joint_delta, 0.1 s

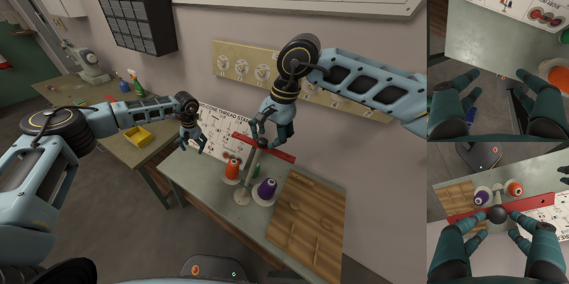R joints 105 39 -87 102 -75 100 -163, 450 -131 421, -1 0 -100, 68 73 0, 38, tips 18 -27 131, 19 27 131, -19 26 131, -19 -26 131. L joints 91 29 -100 79 -87 80 -50, 540 129 248, 0 0 -100, -17 -98 0, 59, tips 19 37 131, 19 -38 131, -19 -37 131, -19 37 131. Torso joints 759. Base. Camera 134 6 731, 68 5 -74, 8 -100 0

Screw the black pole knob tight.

R500500500499500500498497t500506500i500494500m500494500r500506500 L500500500500500500500499t500500500i500500500m500500500r500500500 B500500500
